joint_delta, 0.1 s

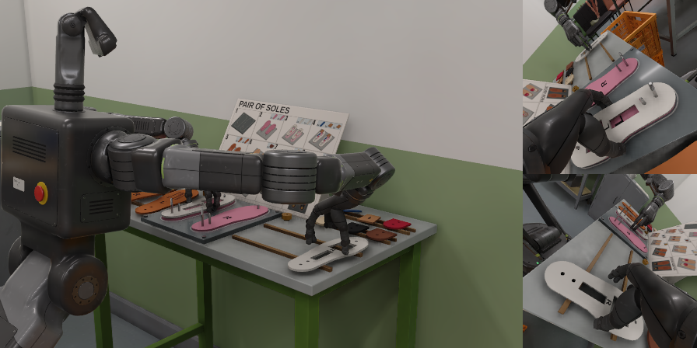R joints 104 74 -106 83 131 -78 -89, 436 -407 35, -1 0 -100, 0 100 0, 83, tips 15 -1 125, 24 97 126, 6 97 125, -10 40 66, -21 39 59. L joints 89 40 -88 101 104 -57 -35, 452 58 27, -1 0 -100, 0 100 0, 77, tips 16 -1 124, 24 -92 125, 7 -94 125, -10 -43 56, -22 -42 51. Torso joints 215. Base. Camera -690 -1274 582, 70 67 -26, 69 -72 -1

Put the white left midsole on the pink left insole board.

R480497499496501516486501t500497500i500500500m500501500r500500501l500500501 L500500500500500500500502t500501500i500498500m500498500r500500500l500500500 B500500500
